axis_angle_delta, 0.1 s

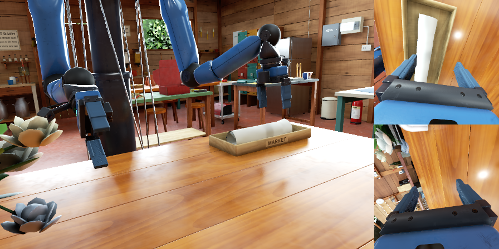R 554 -189 131, 85 0 -52, -52 -1 -85, 94. L 439 406 132, 9 5 -99, 100 0 9, 94. Base. Camera 1090 -279 284, -86 46 -22, 48 88 -5

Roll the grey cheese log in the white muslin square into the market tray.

done
